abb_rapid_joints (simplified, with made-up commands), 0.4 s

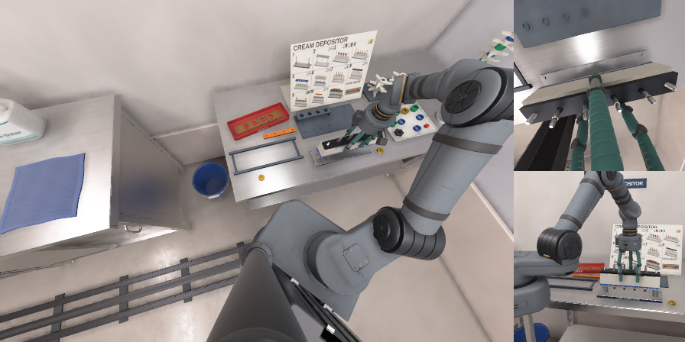R joints 28 -53 37 100 -13 50 -69, 549 89 101, 0 0 -100, 99 -15 0, 70. Torso joints 738. Base. Camera -14 201 766, 29 21 -93, 59 -81 0
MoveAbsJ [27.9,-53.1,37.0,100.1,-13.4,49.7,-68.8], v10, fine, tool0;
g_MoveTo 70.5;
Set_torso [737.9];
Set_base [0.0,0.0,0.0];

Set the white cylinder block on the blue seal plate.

MoveAbsJ [28.1,-53.4,37.5,100.5,-13.1,48.8,-68.4], v10, fine, tool0;
g_MoveTo 83.6;
